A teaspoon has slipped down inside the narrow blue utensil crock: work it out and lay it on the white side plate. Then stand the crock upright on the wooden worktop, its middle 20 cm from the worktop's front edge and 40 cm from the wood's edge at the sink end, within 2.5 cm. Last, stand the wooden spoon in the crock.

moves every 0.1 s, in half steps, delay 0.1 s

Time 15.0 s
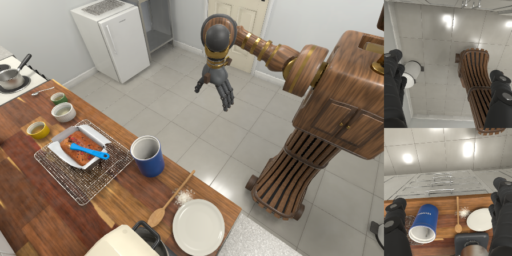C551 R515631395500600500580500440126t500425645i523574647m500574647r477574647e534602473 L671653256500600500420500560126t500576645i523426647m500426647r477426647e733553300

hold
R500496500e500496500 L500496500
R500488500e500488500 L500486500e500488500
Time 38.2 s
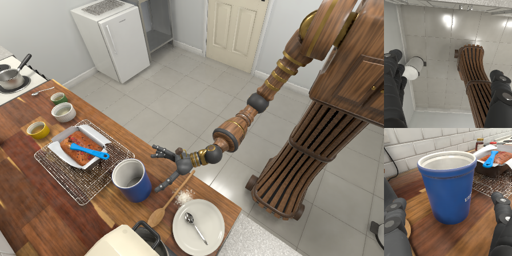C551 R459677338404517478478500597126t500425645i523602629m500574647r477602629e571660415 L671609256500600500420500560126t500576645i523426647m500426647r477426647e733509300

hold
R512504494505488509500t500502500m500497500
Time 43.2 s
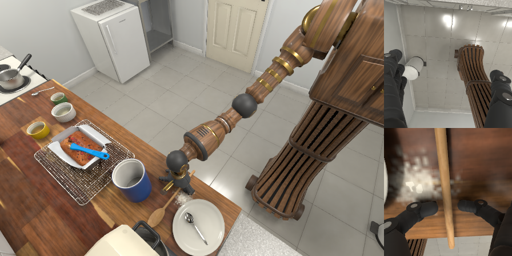C551 R481708334500600500420500560022t500479629i523600631m500519631r477600631e547638388 L671609256500600500420500560126t500576645i523426647m500426647r477426647e733509300

Rt500503500m500495500
Rt500503500m500495500
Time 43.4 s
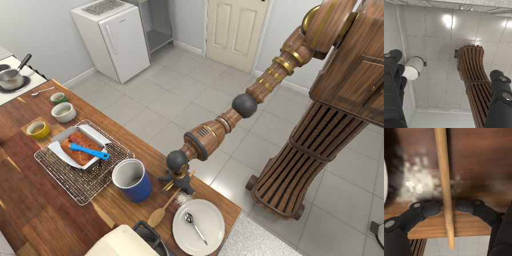C551 R481708334500600500420500560016t500482629i523600631m500516631r477600632e547638388 L671609256500600500420500560126t500576645i523426647m500426647r477426647e733509300

Rt500503500m500495500
Rt500504500m500495500
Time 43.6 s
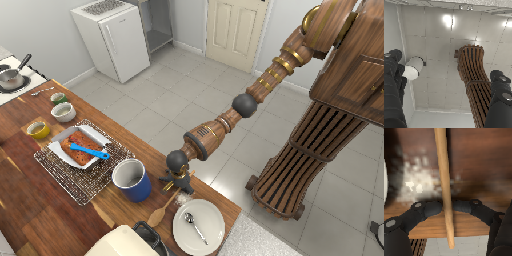C551 R481708334500600500420500560012t500483629i523600631m500513631r477600632e547638388 L671609256500600500420500560126t500576645i523426647m500426647r477426647e733509300

Rt500504500m500495500
Rt500502498i500502498m500496497
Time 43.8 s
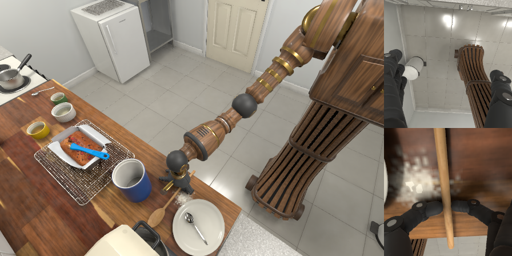C551 R481708334500600500420500560009t500485629i523600631m500511631r477600632e547638388 L671609256500600500420500560126t500576645i523426647m500426647r477426647e733509300

Rt500508494i500499500m500486490r500499500
R500500500t500513490i500497503m500478483r500497503
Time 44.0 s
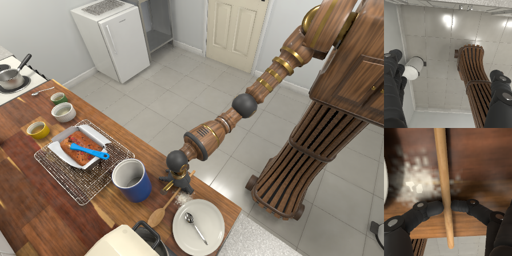C551 R481708334500600500420500560008t500485629i523600632m500510631r477600632e547638388 L671609256500600500420500560126t500576645i523426647m500426647r477426647e733509300

Rt500515489i500494504m500476482r500494505
R502496499t500515490i500494505m500476483r500493505
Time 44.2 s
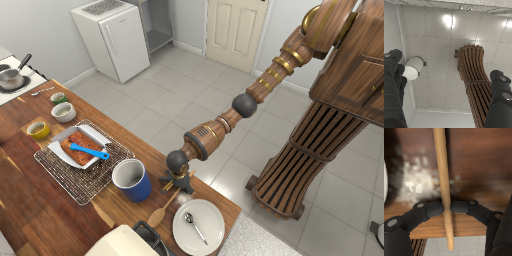C551 R481708334500600500420500560005t500486628i523598633m500509629r477598633e547638388 L671609256500600500420500560126t500576645i523426647m500426647r477426647e733509300

R502490499t500515491i500494505r500493505
R500478500i500493505r500494504
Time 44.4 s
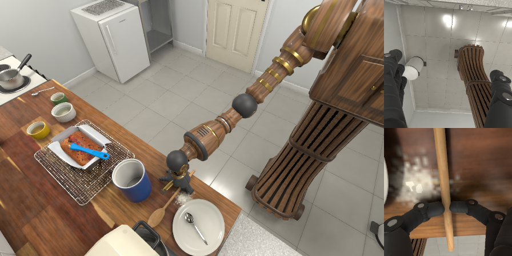C551 R481708334500600500420500560005t500486627i523595636m500509629r477595636e547638388 L671609256500600500420500560126t500576645i523426647m500426647r477426647e733509300

R498462501r500493504
R498452501r500493504
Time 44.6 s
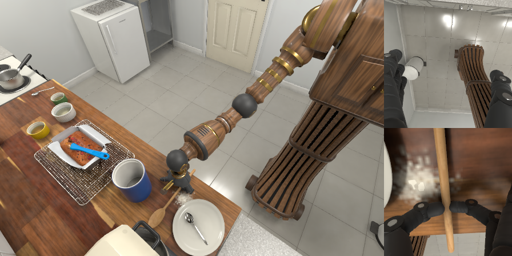C551 R481705334500600500420500560004t500486628i523589640m500509629r477591638e547638389 L671609256500600500420500560126t500576645i523426647m500426647r477426647e733509300

R501452502r500493504
R503466501r500493504
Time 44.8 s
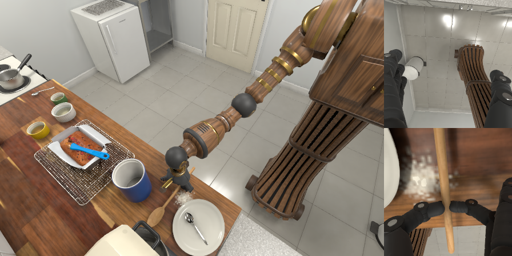C551 R481698334500600500420500560004t500487628i523585643m500509629r477585641e547638390 L671609256500600500420500560126t500576645i523426647m500426647r477426647e733509300

R500484500
hold
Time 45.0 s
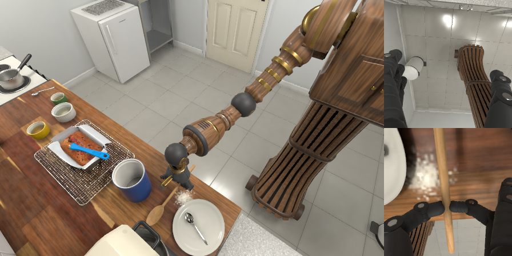C551 R482696334500600500420500560004t500487628i523585643m500509629r477582644e546638390 L671609256500600500420500560126t500576645i523426647m500426647r477426647e733509300

hold
hold
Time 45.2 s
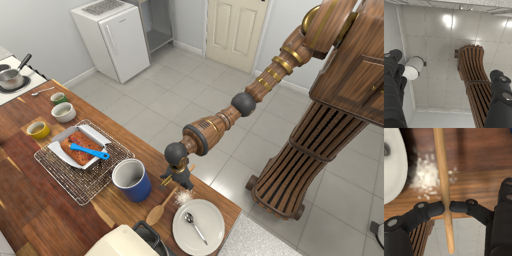C551 R481696334500600500420500560004t500487628i523585643m500509629r477581644e546638390 L671609256500600500420500560126t500576645i523426647m500426647r477426647e733509300

Rr500498501
R501494502503498501500
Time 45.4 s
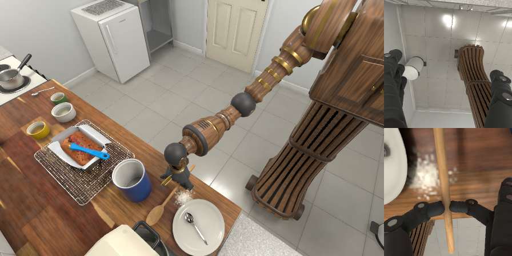C551 R481696334500600500420500560004t500487628i523585643m500509629r477580644e546638390 L671609256500600500420500560126t500576645i523426647m500426647r477426647e733509300

R500476504512496510500
R499454507524494519500
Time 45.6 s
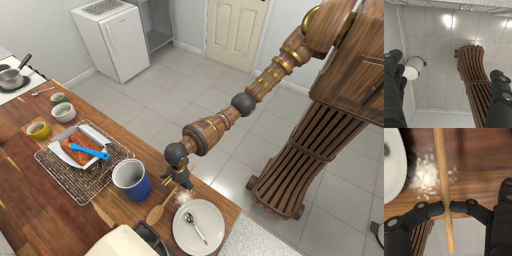C551 R481695334499600502419498559004t500487628i523585643m500509629r477579645e547638389 L671609256500600500420500560126t500576645i523426647m500426647r477426647e733509300

R499432512535492529500
R498416513543490534500
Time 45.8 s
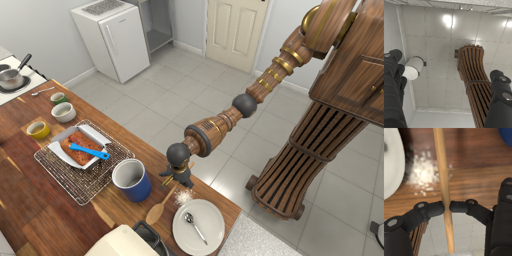C551 R481687336487598516419480555004t500487628i523585643m500509629r477579645e550639386 L671609256500600500420500560126t500576645i523426647m500426647r477426647e733509300

R489410510545484535500
R481410507546476532500
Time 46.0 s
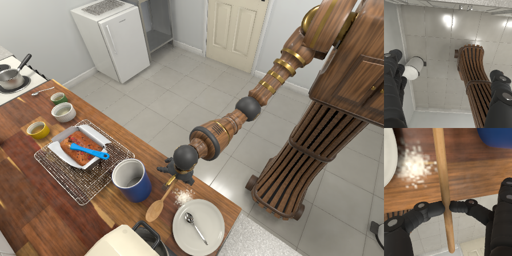C551 R479678338473591530420461545004t500487628i523584643m500509630r477579645e553639382 L671609256500600500420500560126t500576645i523426647m500426647r477426647e732509300

R473414505544470529500
R468420503544466524500
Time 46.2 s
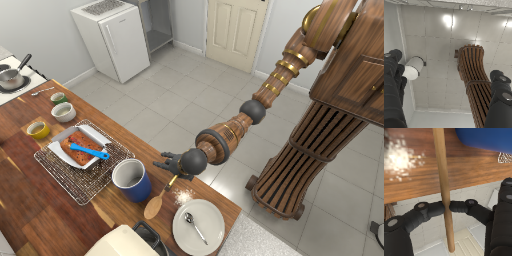C551 R476668338460582541421447529004t500487628i523584643m500509630r477579645e555639377 L671609256500600500420500560126t500576645i523426647m500426647r477426647e732509300

R464422501545464522500
R464422501545462522500
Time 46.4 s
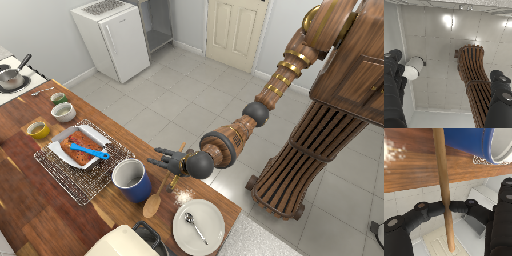C551 R473661339451574546422439514004t500487628i523584643m500509630r477579645e557638374 L671609256500600500420500560126t500576645i523426647m500426647r477426647e733509300

R466420500545464522500
R467420497545466522500
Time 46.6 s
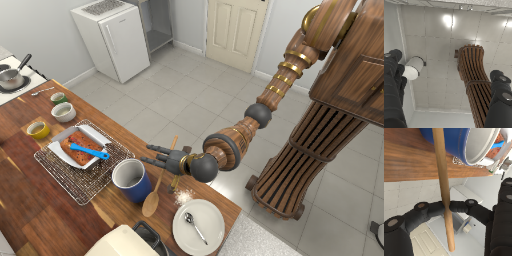C551 R469653339438561549426433492004t500487628i523585643m500509630r477579645e558638373 L671609256500600500420500560126t500576645i523426647m500426647r477426647e733509300

R468418494545464522500
R469416493545464522500
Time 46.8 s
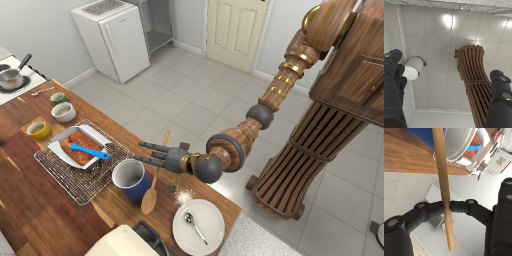C551 R465643338428548550434431471004t500487628i523585643m500509630r477579645e560639373 L671609256500600500420500560126t500576645i523426647m500426647r477426647e733509300

R470414491545466522500
R469416489545466522500
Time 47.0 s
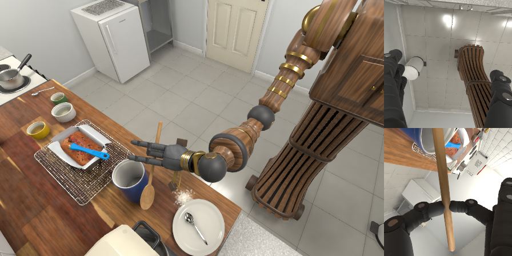C551 R461634337418533547445433451004t500487628i523585643m500509630r477579645e561640374 L671609256500600500420500560126t500576645i523426647m500426647r477426647e733509300

R472426490547468521500
R475438491548470518500
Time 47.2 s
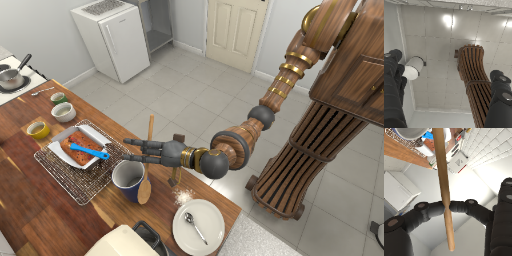C551 R458624336410519540457439433004t500487628i523585643m500509630r477579645e561642376 L671609256500600500420500560126t500576645i523426647m500426647r477426647e733509300

R474450489551472516500
R474464489555476514500
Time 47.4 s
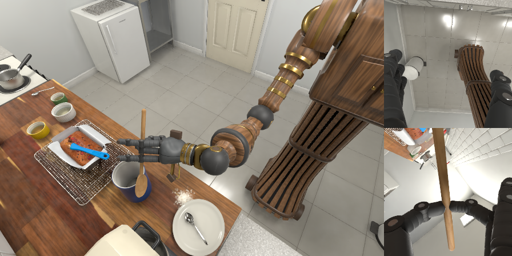C551 R454617334405504530471455416004t500487628i523585643m500509630r477579645e561643379 L671609256500600500420500560126t500576645i523426647m500426647r477426647e733509300

R477478490554478513500
R479490490553482511500
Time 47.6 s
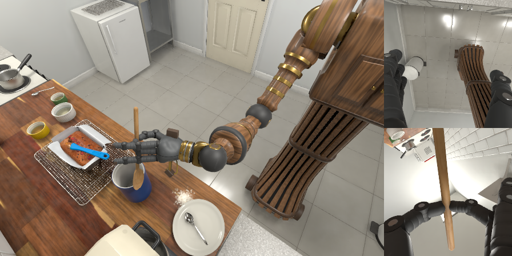C551 R452614332403496525478468408004t500487628i523585643m500509630r477579645e560645382 L671609256500600500420500560126t500576645i523426647m500426647r477426647e733509300

R483498493548486509500
R488502495537490506500
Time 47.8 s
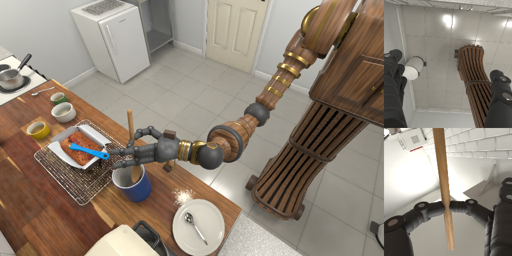C551 R450613331402488517485486402004t500487628i523585643m500509630r477579645e559646385 L671609256500600500420500560126t500576645i523426647m500426647r477426647e733509300

R495502498520494503500
hold
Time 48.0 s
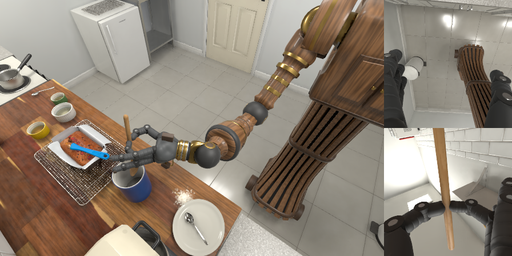C551 R448613331402485512488498401004t500487628i523585643m500509630r477579645e559647387 L671609256500600500420500560126t500576645i523426647m500426647r477426647e733509300

R502500499
R502498499500500500500
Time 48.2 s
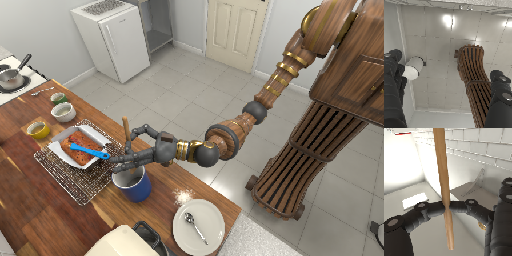C551 R449614331402485511489499401004t500487628i523585643m500509630r477579645e559647387 L671609256500600500420500560126t500576645i523426647m500426647r477426647e733509300

hold
R500502500m500476481
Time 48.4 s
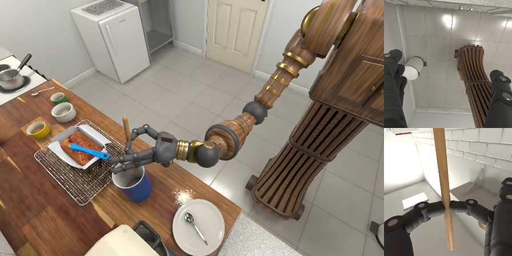C551 R449614330402485511489499401004t500487628i523585643m500509630r477579645e559647387 L671609256500600500420500560126t500576645i523426647m500426647r477426647e733509300

R498522501
R498546501501500502500
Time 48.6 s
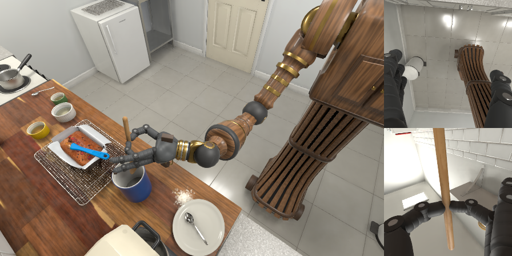C551 R448615330402485512489499401004t500487628i523585643m500509630r477579645e559647387 L671609256500600500420500560126t500576645i523426647m500426647r477426647e733509300

R498568501502500504500
R496582502500500504500
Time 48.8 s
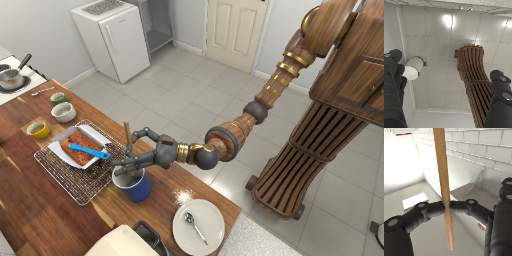C551 R448621330402484511488499401004t500487628i523585643m500509630r477579645e560648388 L671609256500600500420500560126t500576645i523426647m500426647r477426647e733509300

R496588502500500504500
R496588502
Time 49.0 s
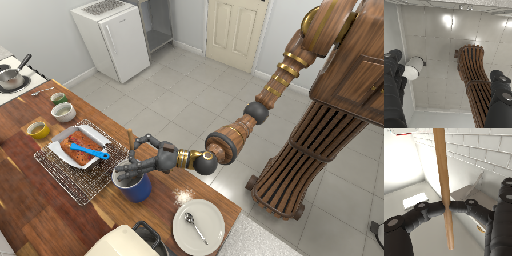C551 R448630331402482512488499401004t500487628i523585643m500509630r477579645e561649388 L671609256500600500420500560126t500576645i523426647m500426647r477426647e733509300

R496588502501500502500
R496584500502500504500
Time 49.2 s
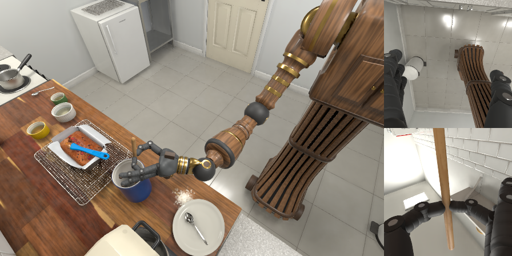C551 R447640331403481512488499401004t500487628i523585643m500509630r477579645e562649387 L671609256500600500420500560126t500576645i523426647m500426647r477426647e733509300

R497568499
R497550499
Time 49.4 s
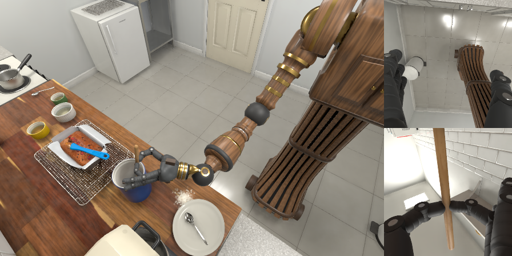C551 R447649331403479511488500401004t500487628i523585643m500509630r477579645e561648386 L671609256500600500420500560126t500576645i523426647m500426647r477426647e733509300

R498534501
R499524503
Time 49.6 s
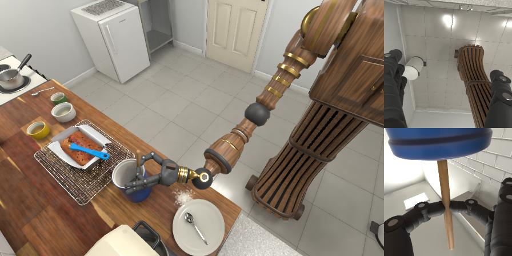C551 R446654331403479511488500401004t500487628i523585643m500509630r477579645e561647384 L671609256500600500420500560126t500576645i523426647m500426647r477426647e733509300

hold
R500502500
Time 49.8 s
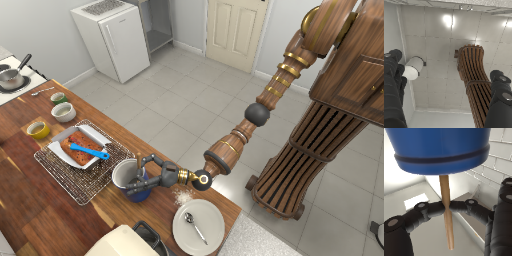C551 R446656331403479511488500401004t500487628i523585643m500509630r477579645e561646384 L671609256500600500420500560126t500576645i523426647m500426647r477426647e733509300

hold
hold
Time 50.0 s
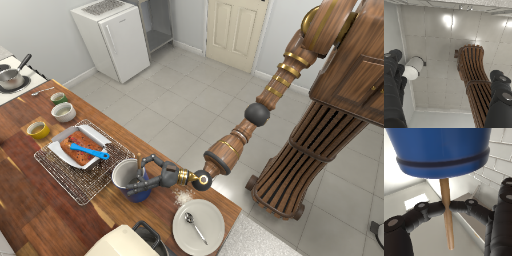C551 R446656331403480511488500401004t500487628i523585643m500509630r477579645e561646384 L671609256500600500420500560126t500576645i523426647m500426647r477426647e733509300

R500500500t500511494i500503498m500480486
Rt500504498i500501499m500492496
R503500501t500499500i500501500m500501500
